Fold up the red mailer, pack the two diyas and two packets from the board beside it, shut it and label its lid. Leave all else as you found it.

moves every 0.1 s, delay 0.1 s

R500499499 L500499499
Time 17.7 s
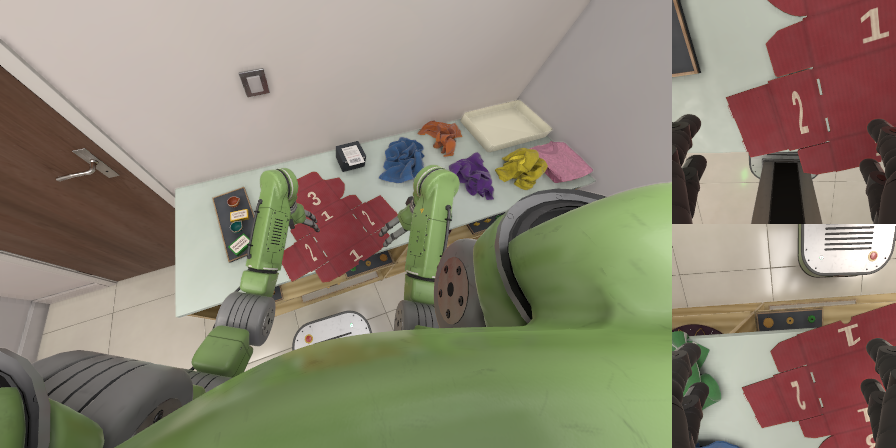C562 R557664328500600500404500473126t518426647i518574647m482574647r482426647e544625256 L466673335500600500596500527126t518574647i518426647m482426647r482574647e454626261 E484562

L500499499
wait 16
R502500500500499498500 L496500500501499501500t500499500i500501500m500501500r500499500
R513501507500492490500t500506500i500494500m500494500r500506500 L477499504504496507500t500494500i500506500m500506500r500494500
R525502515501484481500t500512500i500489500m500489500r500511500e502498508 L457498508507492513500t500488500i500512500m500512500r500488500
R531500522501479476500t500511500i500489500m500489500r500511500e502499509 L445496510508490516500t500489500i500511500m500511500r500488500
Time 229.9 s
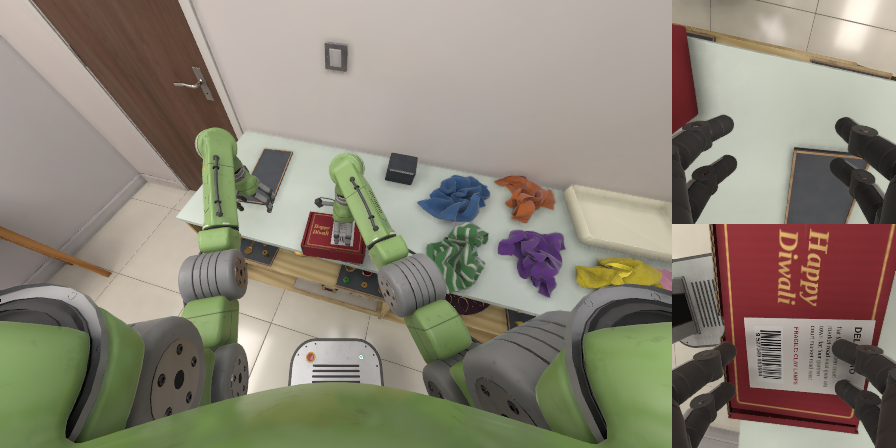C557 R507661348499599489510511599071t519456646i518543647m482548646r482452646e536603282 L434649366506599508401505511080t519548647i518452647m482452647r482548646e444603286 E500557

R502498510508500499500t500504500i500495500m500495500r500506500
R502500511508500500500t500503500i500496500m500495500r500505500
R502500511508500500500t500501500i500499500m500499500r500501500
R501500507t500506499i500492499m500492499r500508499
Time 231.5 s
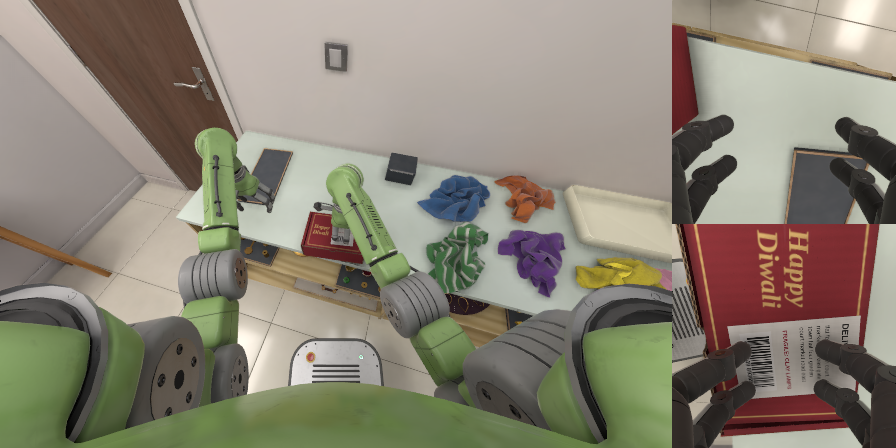C557 R507664349500600505518495598050t519467646i518533646m482533647r482467647e537608275 L434648366506599509401505511080t519548647i518452647m482452647r482548646e444603286 E500557

R501509500
R501507499
R501505498
R501498499
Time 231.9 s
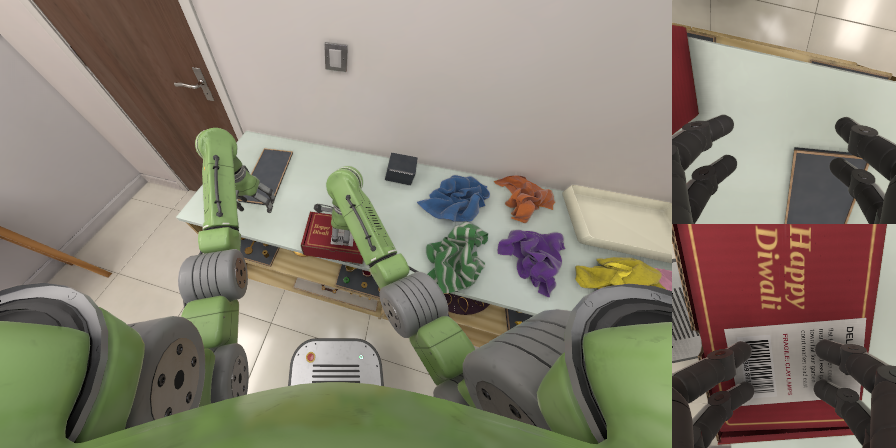C557 R507666349501600505517495598050t519467646i518533646m482533646r482467646e537609276 L434648366506599509401505511080t519548647i518452647m482452647r482548646e444603287 E500557

R501491501
R502490509501500500500r500500501
R504493515
R503501513
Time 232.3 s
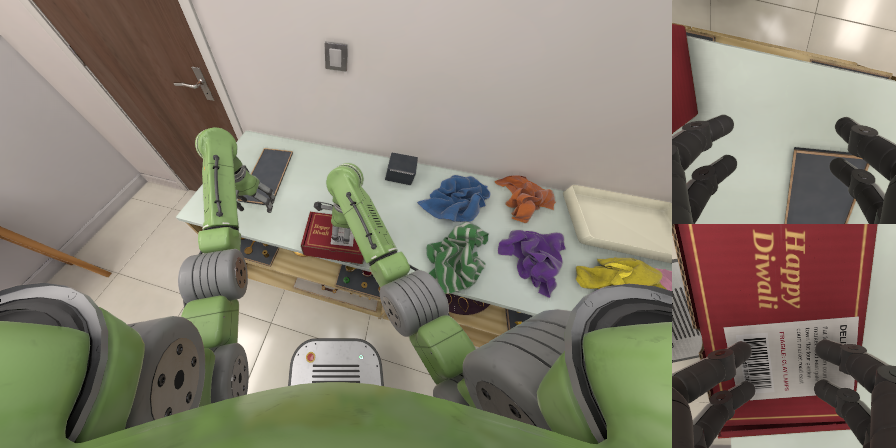C557 R507663350501600505518495598050t519467646i518533646m482533646r482467647e537608276 L434649366506599508401505511080t519548647i518452647m482452647r482548646e444603286 E500557

R502506507
R501510502
R501510500
R501508498
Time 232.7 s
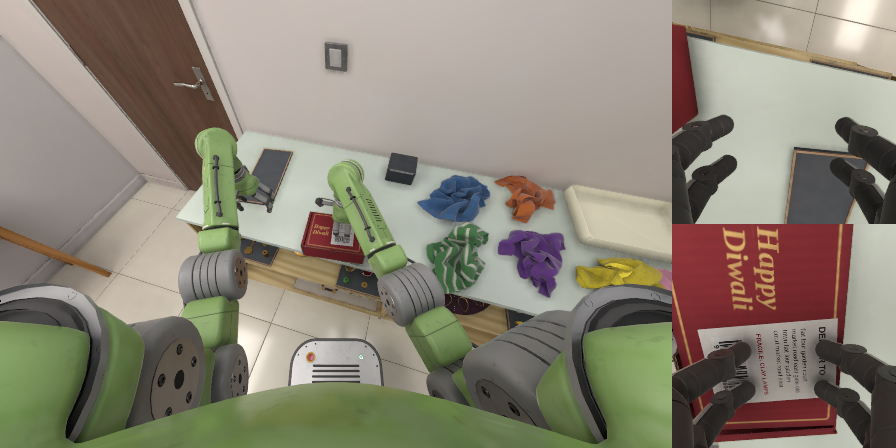C557 R508665354501600505517495598050t519467646i518533646m482533646r482467647e536608279 L434649366506599509401505511080t519548647i518452647m482452647r482548646e444603286 E500557

R501506499
R501499499
R501491499t500499501
R501490499
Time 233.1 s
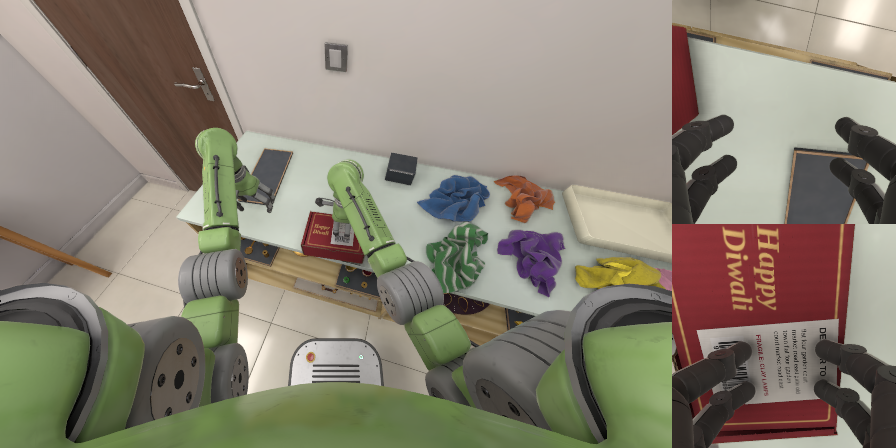C557 R508665355501600504517496598050t519467646i518533646m482533646r482467646e536608281 L434649366506599509401505511080t519548647i518452647m482452647r482548646e444603287 E500557

hold
hold
hold
R504488498500499500500t500498499i500503500m500503500r500497499e501500500
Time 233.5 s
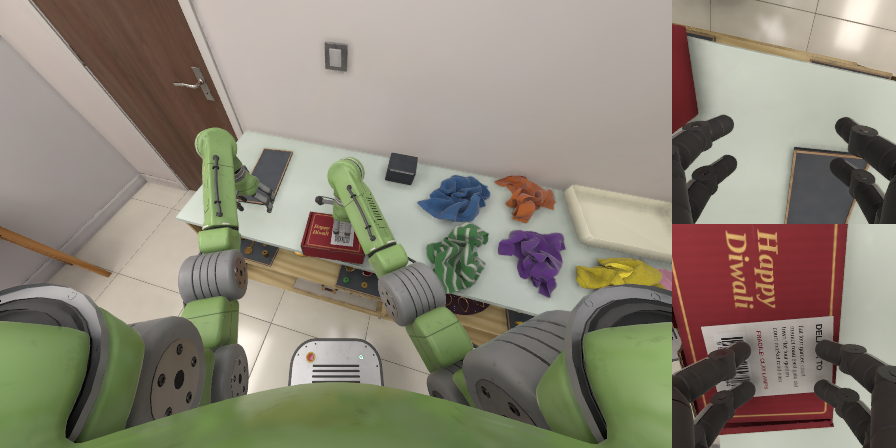C557 R508663354501600505517495598050t519467647i518533646m482533646r482467647e536607279 L434648366506599508401505511080t519548647i518452647m482452647r482548646e444603286 E500557

R508478497500496500500t500492499i500508500m500508500r500492499
R518474492501492501500t500487500i500514500m500513500r500486500
R527477487502488501500t500484500i500517500m500517500r500483500e513500484
R535479484502485501500t500488500i500513500r500487500
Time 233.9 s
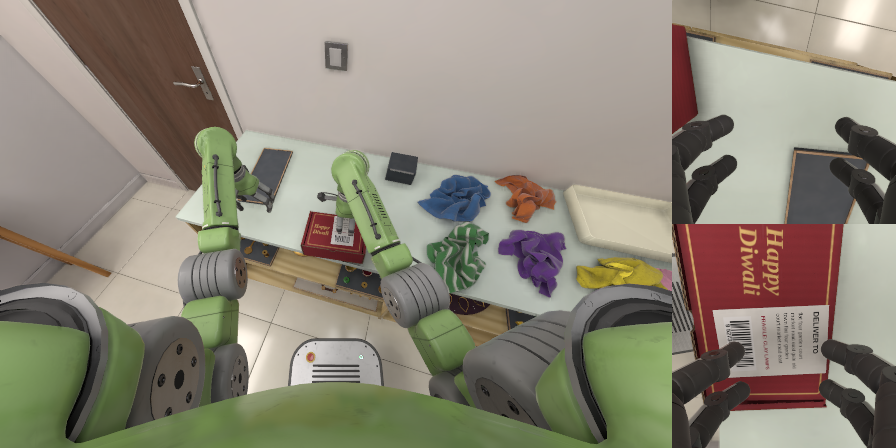C557 R512656353500600506512494599065t519459646i518540646m482540647r482460646e538605277 L434648366506599508401505511080t519548647i518452647m482452647r482548646e444602286 E500557

R538480483502482501500m500508500
R540481483501482501500
R540482483501482501500
R540482483502482501500
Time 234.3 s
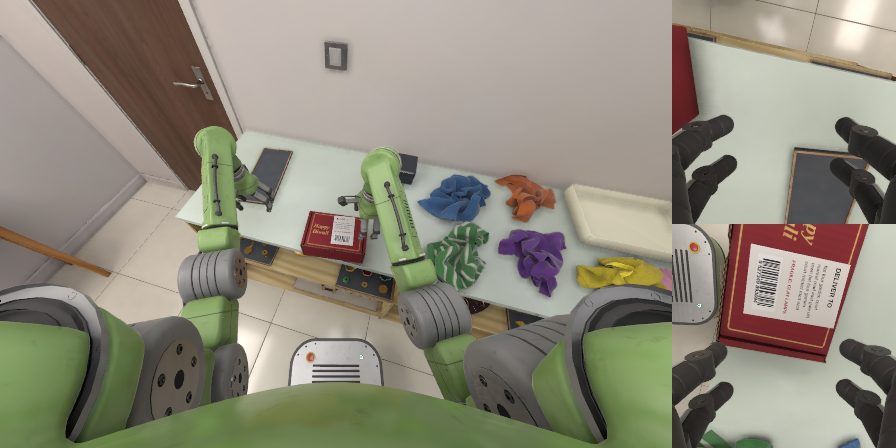C557 R526647347496600509489491599089t519448646i518552647m482552647r482448646e545605269 L434648366506599508401505511080t519548647i518452647m482452647r482548646e444602286 E500557

R537483483502483501500
R524489489501489500500
hold
R501499499
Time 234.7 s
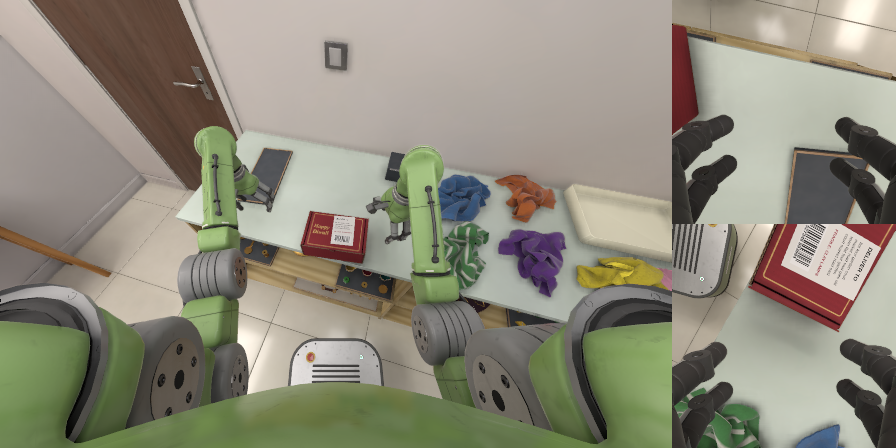C557 R540640341492599511468487594089t519447646i518552647m482553647r482448646e549607263 L434648366506599508401505511080t519548647i518452647m482452647r482548646e444602286 E500557

hold
hold
R483508488501488497500
R465516477502476495500
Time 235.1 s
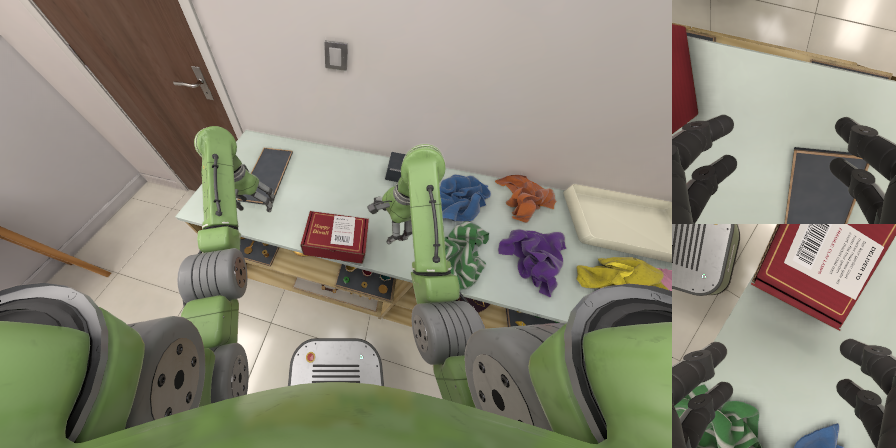C557 R540640341493599510467488594089t519447646i518552647m482553647r482448646e549607263 L434648366506599508401505511080t519548647i518452647m482452647r482548646e444602286 E500557

R455520471503470493500
R455519472503470493500
R455520473502470494500
R457520474502470494500
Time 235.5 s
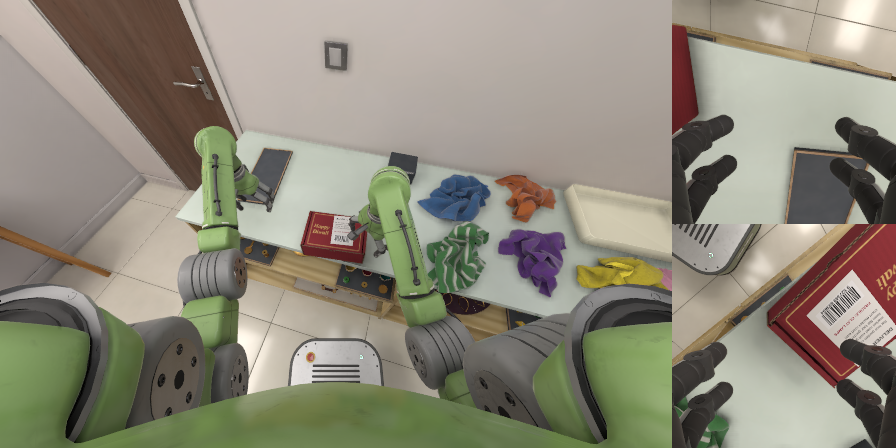C557 R524647331498599513434489574089t519447646i518552647m482553647r482448646e547614255 L434648366506599509401505511080t519548647i518452647m482452647r482548646e444602286 E500557

R460521477502471494500
R464523481502474495500
R471528489501480496500
R477532496501485497500
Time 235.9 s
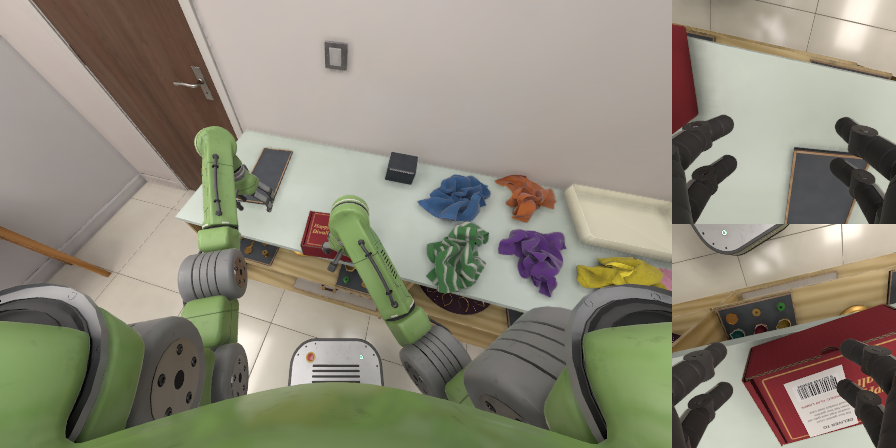C557 R507656322502599515409495541089t519447646i518552647m482553647r482448646e546620251 L434648366506599508401505511080t519548647i518452647m482452647r482548646e444602286 E500557

R482535501501487498500
R484534504501489498500
R489528507500492499500
R494520509500495499500
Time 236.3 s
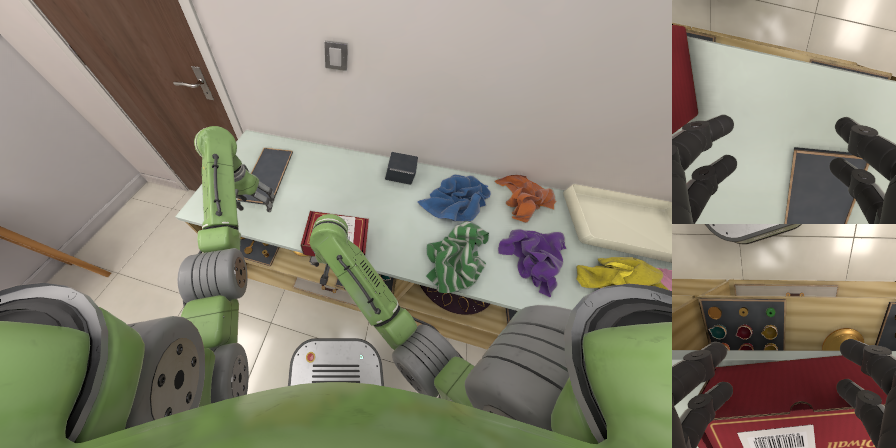C557 R498671322503599517403499522089t519447646i518553647m482553647r482448646e544626253 L434648366506599509401505511080t519548647i518452647m482452647r482548646e444602286 E500557

R499511511501497500500
R502505512
R503501513
R504500513
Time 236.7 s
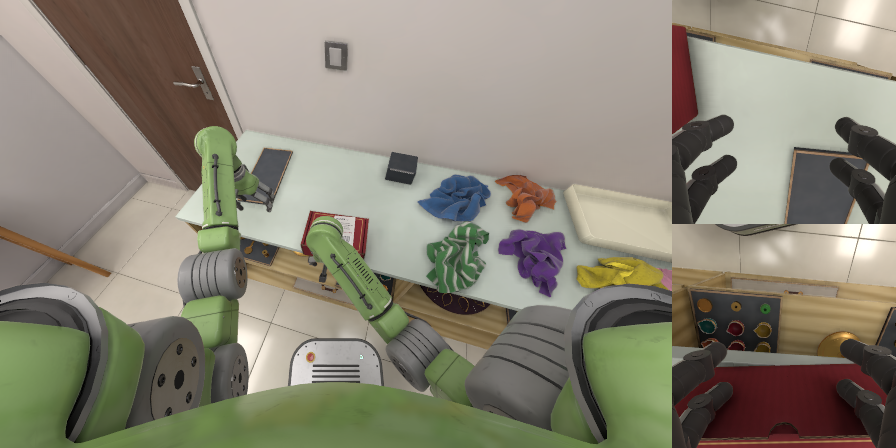C557 R497676327503598517401500517089t519447646i518553647m482553647r482448646e542628256 L434648366506599509401505511080t519548647i518452647m482452647r482548646e444602286 E500557

R504499513
R504499513
R503499513r500499500
R503500512
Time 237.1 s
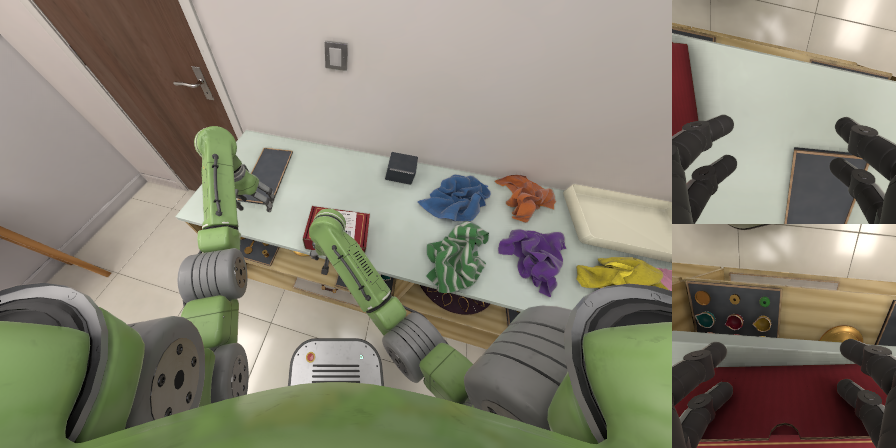C557 R498677333503598517402500517089t519447646i518553647m482553647r482447646e540627259 L434648366506599509401505511080t519548647i518452647m482452647r482548646e444602286 E500557

R502499508
hold
hold
hold
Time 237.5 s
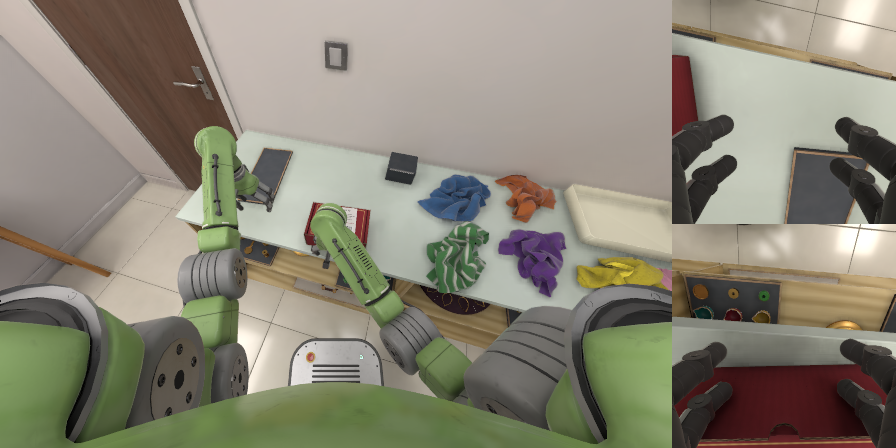C557 R499677336503598517402500517089t519447646i518553647m482553647r482447646e539627262 L434648366506599508401505511080t519548647i518452647m482452647r482548646e444602286 E500557

R502490492
R505479486
R509467486
R514459491
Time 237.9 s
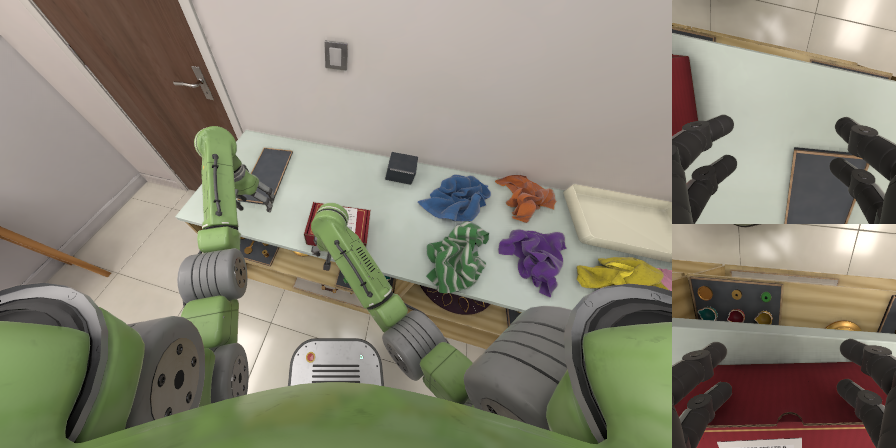C557 R500671333503598518402500517089t519447646i518553647m482553647r482447646e540626259 L434648366506599508401505511080t519548647i518452647m482452647r482548646e444602286 E500557

R520456498499500500500
R527459504498500500500
R536467510497500501500
R544475514497501502500
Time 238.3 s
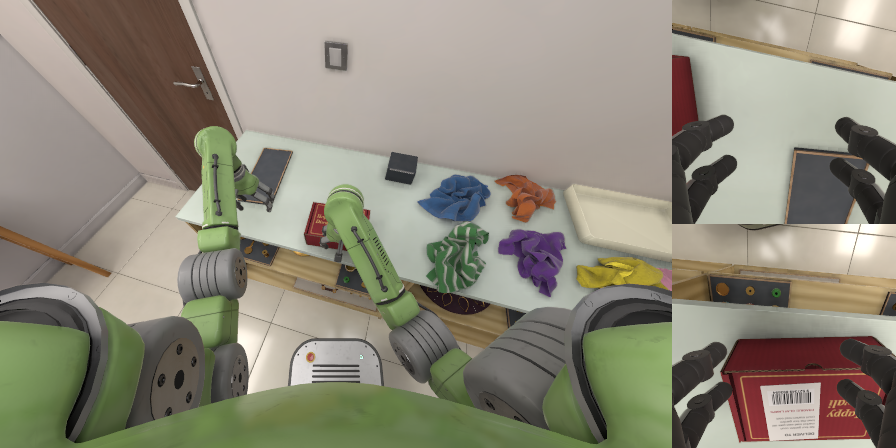C557 R509654333502599517401499517089t519447646i518553647m482553647r482447646e542620259 L434648366506599508401505511080t519548647i518452647m482452647r482548646e444602286 E500557

R549481517497500502500e508491511
R550482518497500502500e508489515
R551483518497500501500
R551483518497500501500
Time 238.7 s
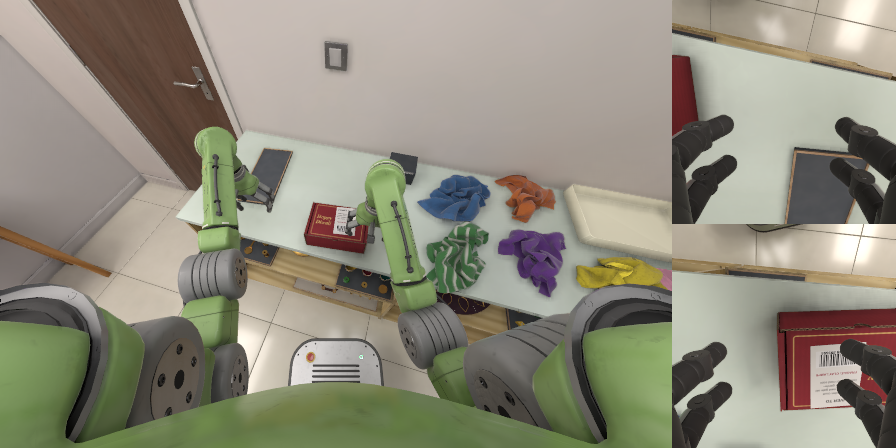C557 R528647340498599512402496517089t519447646i518553647m482553647r482447646e545616263 L434648366506599509401505511080t519548647i518452647m482452647r482548646e444603286 E500557

R550484518497500502500
R547484517498500502500
R530489511
R512495503
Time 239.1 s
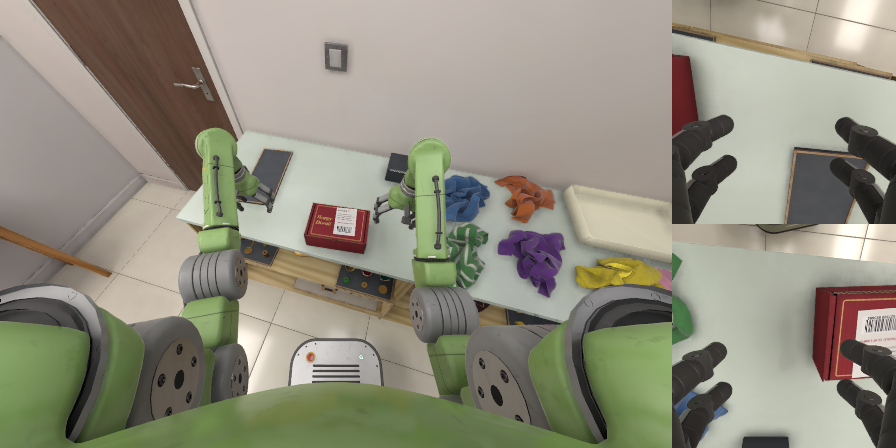C557 R548641347495600508402494517089t519447646i518553647m482553647r482447646e550609270 L434649366506599509401505511080t519548647i518452647m482452647r482548646e444603286 E500557

hold
hold
hold
hold
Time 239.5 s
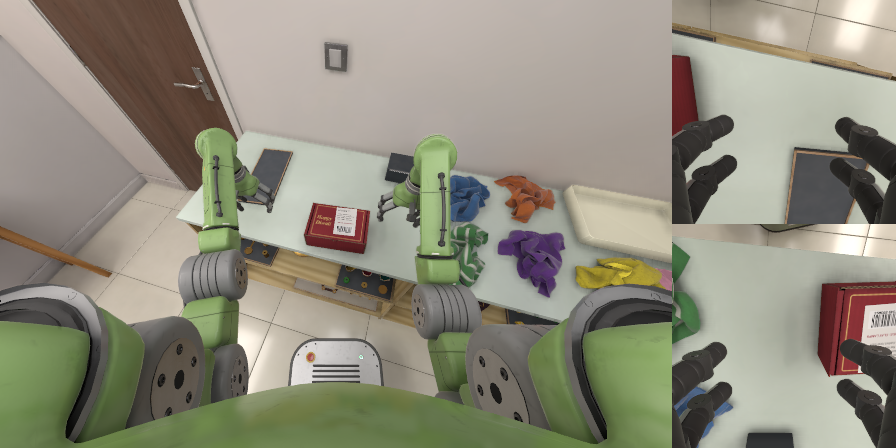C557 R549640348496600508402494517089t519447646i518553647m482553647r482447646e551608272 L434649366506599509401505511080t519548647i518452647m482452647r482548646e444603286 E500557

hold
hold
hold
hold
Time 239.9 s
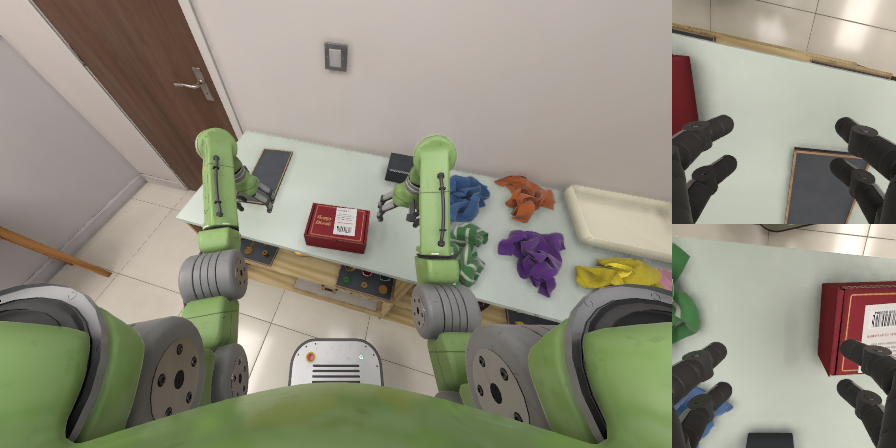C557 R549640348496600508402494517089t519447646i518553647m482553647r482447646e551609271 L434649366506599508401505511080t519548647i518452647m482452647r482548646e444603286 E500557

hold
hold
hold
hold
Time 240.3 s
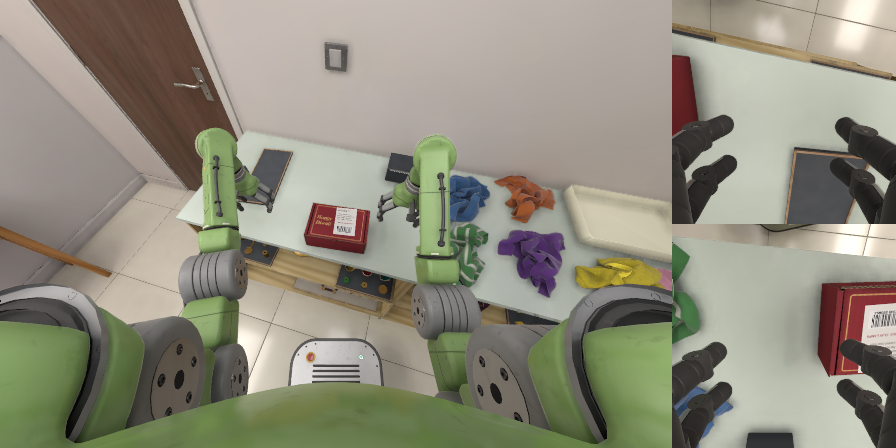C557 R549640348496600508402495517089t519447646i518553647m482553647r482447646e551609271 L434649366506599509401505511080t519548647i518452647m482452647r482548646e444603286 E500557

hold
hold
hold
hold
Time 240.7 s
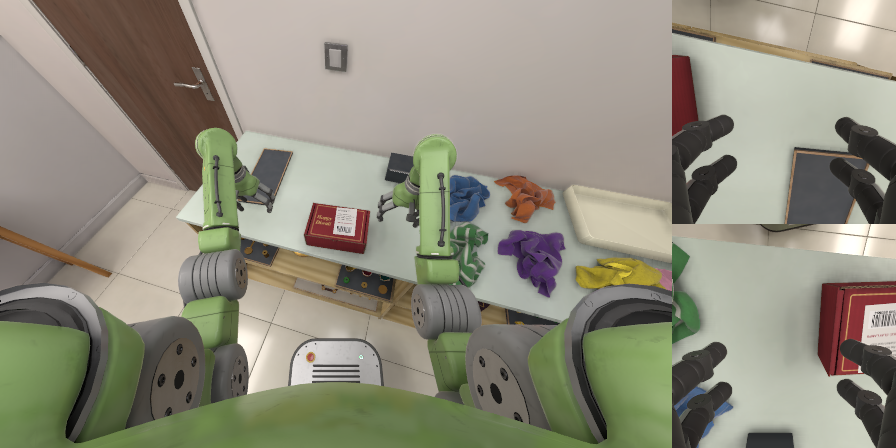C557 R549640348496600508402494517089t519447646i518553647m482553647r482447646e551609271 L434649366506599508401505511080t519548647i518452647m482452647r482548646e444603286 E500557

done
